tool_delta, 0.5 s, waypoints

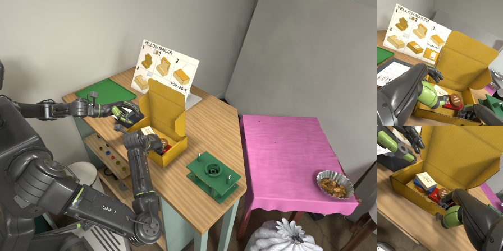R -175 822 750, -17 98 13, 57 -1 82, 12, tips 15 40 122, 20 67 125, 4 66 124, -13 64 121, -28 67 110. L -245 723 865, 82 51 -25, -29 0 -96, 42, tips 15 -18 124, 24 -76 125, 6 -75 125, -10 -40 66, -22 -39 60. Base. Camera 883, 0 67 75, 100 0 0

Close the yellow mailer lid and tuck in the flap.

R503501488500500500514t500487502i501500500m500501501r500504501l500503500 L510499494500500500500t500500500i500500500m500500500r500500500l500500500 B500500500
